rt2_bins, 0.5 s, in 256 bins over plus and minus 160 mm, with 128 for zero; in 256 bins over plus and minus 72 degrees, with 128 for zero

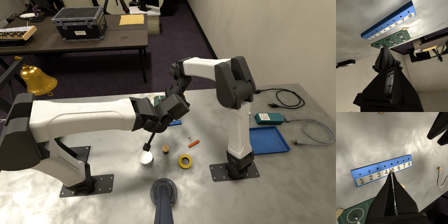R 328 -51 872, -28 52 -81, -7 83 55, 4. L 266 -10 934, 75 -19 -63, 51 78 37, 14. Camera -86 -7 1437, 60 -6 -80, -9 -100 0

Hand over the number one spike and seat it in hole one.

0 106 138 145 117 169 97 242 120 108 126 127 113 130 208
